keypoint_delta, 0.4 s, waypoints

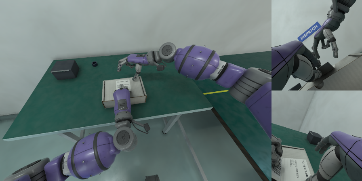R -47 342 397, -47 88 -4, -84 -43 33, 72, tips 15 3 125, 24 90 125, 6 90 125, -10 40 66. L -58 374 300, -17 57 81, 9 82 -56, 0, tips 15 -43 124, 24 -54 125, 7 -54 125, -10 -43 55. Base. Camera 458, 0 77 64, 100 0 0

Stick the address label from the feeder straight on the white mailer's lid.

R496501496503502500495498503t500500499i500500500m500500500r500500499 L500500500500500500500500500t500492497i499504499m499504498r500500500 B500500500
